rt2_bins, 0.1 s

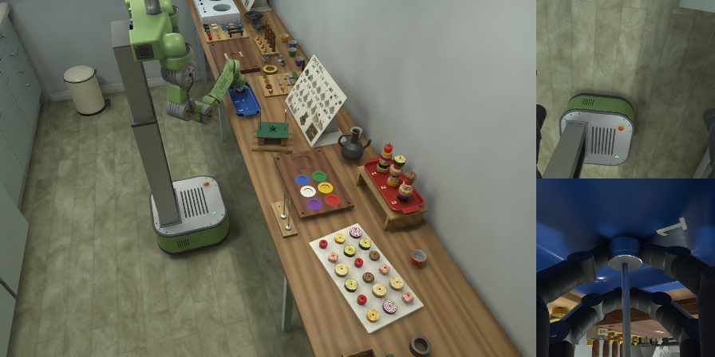R 425 212 884, 25 51 -82, -89 46 1, 18, tips 18 -17 146, 18 17 146, -18 7 142, -18 -6 142. L 95 750 933, 0 0 -100, 100 10 0, 126, tips 18 74 147, 18 -74 147, -18 -74 147, -18 74 147. Base. Camera 4 -1731 2141, 20 67 -71, 96 -29 0

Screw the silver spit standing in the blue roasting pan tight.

0 129 127 128 128 127 87 249 128 128 128 128 128 128 128 128 128 128 128 128 128 128 128 128 128 128 0 128 128 128 128 128 128 128 128 128 128 128 128 128 128 128
